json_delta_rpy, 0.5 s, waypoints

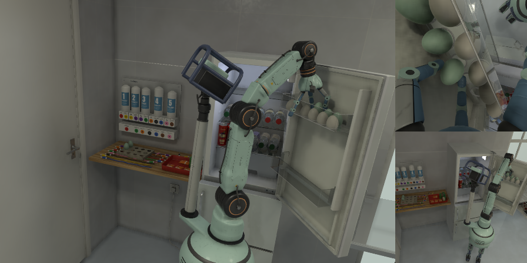R 311 -108 668, 32 -17 -93, -14 96 -22, 97, tips 0 -45 146, 97 56 127, -10 8 148. Base. Camera -834 -767 925, 59 75 -31, 80 -60 7

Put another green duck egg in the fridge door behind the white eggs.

{"arm": {"position": {"x": -0.9, "y": -0.1, "z": -13.4}, "rotation": {"roll": 0.8, "pitch": 1.8, "yaw": 0.0}, "grip": 0.58, "thumb": {"thumb_x": 0.0, "thumb_y": 9.4, "thumb_z": -1.5}, "index": {"index_x": 0.6, "index_y": 0.3, "index_z": -0.7}, "middle": {"middle_x": 3.4, "middle_y": -9.1, "middle_z": -3.4}}, "base": {"forward": -0.1, "left": 0.2, "turn_left": 0.0}}
